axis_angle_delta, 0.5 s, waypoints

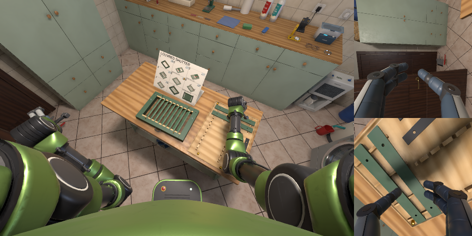R 592 -396 87, 2 -5 -100, -49 87 -5, 44, tips 0 -31 145, 12 29 146, -12 30 147. L 391 589 422, 64 72 -26, -20 -17 -96, 20, tips 0 19 146, 12 -18 147, -12 -18 147. Base. Camera 99 2 931, 49 1 -87, 2 -100 0

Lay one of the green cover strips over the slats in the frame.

right position: 0.8 -0.5 -1.4; rotation: 0.08 0.06 0.99 30.7; gripper: 4.4; thumb: 0.0 0.0 0.0; index: 0.0 0.0 0.0; middle: 0.0 0.0 0.0
left position: 0.0 0.0 0.0; gripper: 2.0; thumb: 0.0 0.0 0.0; index: 0.0 0.0 0.0; middle: 0.0 0.0 0.0
base: 0.0 0.0 0.0
